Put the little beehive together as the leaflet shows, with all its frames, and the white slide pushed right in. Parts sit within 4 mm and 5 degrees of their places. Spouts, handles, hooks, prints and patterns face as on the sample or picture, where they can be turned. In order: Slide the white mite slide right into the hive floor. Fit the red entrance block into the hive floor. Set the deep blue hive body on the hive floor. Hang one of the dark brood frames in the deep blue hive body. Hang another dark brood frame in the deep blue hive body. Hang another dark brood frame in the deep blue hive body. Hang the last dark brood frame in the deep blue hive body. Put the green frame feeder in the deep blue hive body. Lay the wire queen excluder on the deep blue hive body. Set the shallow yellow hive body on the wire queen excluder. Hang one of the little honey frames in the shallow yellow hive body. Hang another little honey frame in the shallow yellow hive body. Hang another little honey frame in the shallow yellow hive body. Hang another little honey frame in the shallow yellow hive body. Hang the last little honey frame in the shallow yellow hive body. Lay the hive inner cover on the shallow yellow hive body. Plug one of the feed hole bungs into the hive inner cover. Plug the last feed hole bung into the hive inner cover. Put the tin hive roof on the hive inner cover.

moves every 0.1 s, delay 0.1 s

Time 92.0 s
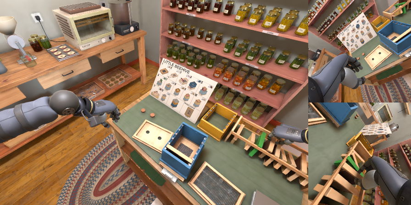C546 R650659338517597518426500567005t515532624i516560626m507545563r490542557l478541551e637567256 L456621336500600500439500421024t515473624i521434625m504434625r488433622l472432609e377571269

R499459500
R497451498500499500500
R487456497500494500500
R474468497500489501500
R464478497500485501500
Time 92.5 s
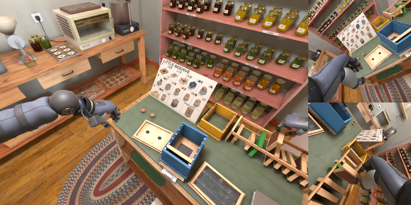C546 R644636337515597519421500561005t515532624i516560626m507545563r490543556l478542550e638544255 L456621337500600500439500421024t515473624i521434625m504434625r488433622l472432609e377571269

R459484496500482500500
R456487495500481500500
R455488495500481500500
R456490495500481500500
R456492496500481501500
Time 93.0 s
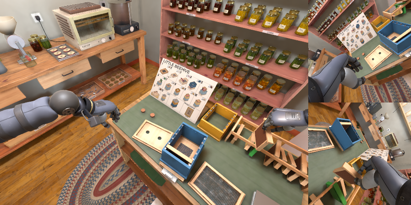C546 R622629335509597524406501533005t515532624i516560626m507545563r490543556l478542550e637537254 L456621337500600500439500421024t515473624i521434625m504434625r488433622l472432609e377571269

R456493496500482501500
R456494495500482500500e502512502
R456494496500481500500e503520502
R455495496500481501500e503530503
R455496495500481501500
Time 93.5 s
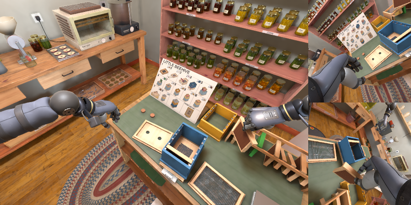C546 R595626332499597525400500494005t515532624i516560626m507545563r490543556l478542550e638546256 L456622337500600500439500421024t515473624i521434625m504434625r488433622l472432609e377571269

R456495496500481501500
R458495496500482500500
R457495497500482499500
R455495497500481500500
R454495496500481500500
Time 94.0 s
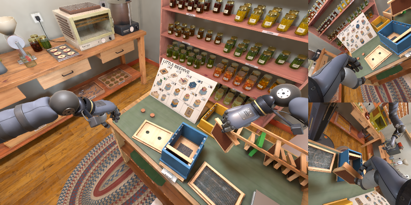C546 R570623330490597523408500460005t515532624i516560626m507545563r490543556l478542550e632578263 L456622337500600500439500421024t515473624i521434625m504434625r488433622l472432609e376571269

R455495496500481500500
R456495496500482501500
R456498496500482501500
R457503496500481500500
R460515496500483500500
